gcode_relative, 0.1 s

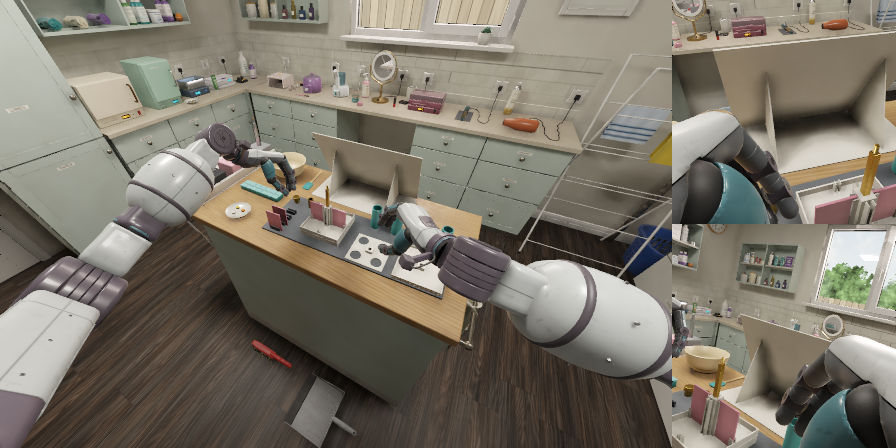R 570 -124 203, 43 37 -83, 90 -7 43, 50, tips 22 23 153, 30 93 155, 6 94 154. L 817 164 173, -21 -42 -88, -90 44 0, 11, tips 21 -43 153, 30 -74 155, 6 -74 154. Base. Head 0 43. Camera 133 0 648, 73 0 -68, 0 -100 0

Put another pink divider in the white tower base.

T1 G91 G1 X0.0 Y0.0 Z0.0 A0.0 B0.0 C0.0 S50.8
T2 G91 G1 X2.4 Y13.2 Z-11.6 A-1.9 B1.1 C0.0 S10.8
